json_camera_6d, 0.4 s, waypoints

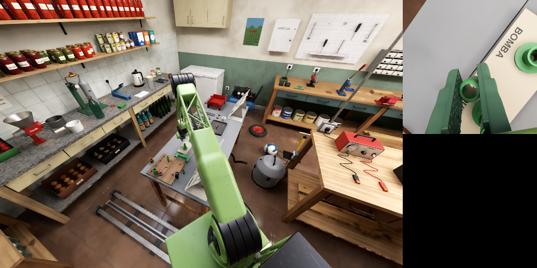R -200 42 1360, -20 36 91, 91 -29 31, 18. Base. Camera 1041, 0 -74 -67
{"arm": {"position": [-0.200, 0.042, 1.360], "rotation": [-0.370, -0.889, 0.268, 0.908, -0.286, 0.305], "gripper": 0.018}, "base": [0.000, 0.000, 0.000]}

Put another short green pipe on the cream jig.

{"arm": {"position": [-0.127, 0.013, 1.398], "rotation": [-0.228, -0.924, 0.307, 0.966, -0.176, 0.188], "gripper": 0.000}, "base": [0.000, 0.000, 0.000]}
